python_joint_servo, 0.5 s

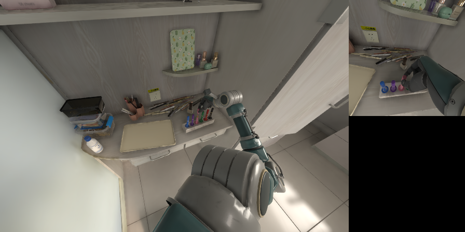R joints -33 32 67 114 56 -75 30, 282 -566 163, 34 25 -91, 58 -82 -1, 2, tips 15 34 124, 16 57 126, 6 45 63, -10 43 56, -22 42 51. Torso joints 687. Base. Head -53 47. Camera 98 -69 658, 41 -54 -74, -80 -60 0
arm.servo_j([-0.578, 0.550, 1.164, 1.998, 0.975, -1.304, 0.519])
arm.gripper.move(0.002)
arm.move_thumb(0.015, 0.034, 0.124)
arm.move_index(0.016, 0.057, 0.126)
arm.move_middle(0.006, 0.045, 0.063)
arm.move_ring(-0.010, 0.043, 0.056)
arm.move_little(-0.022, 0.042, 0.051)
torso.move(0.687)
base.move(0.000, 0.000, 0.000)
head.move(-0.924, 0.825)

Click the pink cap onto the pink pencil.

arm.servo_j([-0.591, 0.553, 1.150, 1.977, 0.981, -1.280, 0.515])
arm.gripper.move(0.000)
arm.move_thumb(0.019, 0.064, 0.111)
arm.move_index(0.022, 0.028, 0.111)
arm.move_middle(0.006, 0.044, 0.063)
arm.move_ring(-0.010, 0.043, 0.057)
arm.move_little(-0.021, 0.041, 0.052)
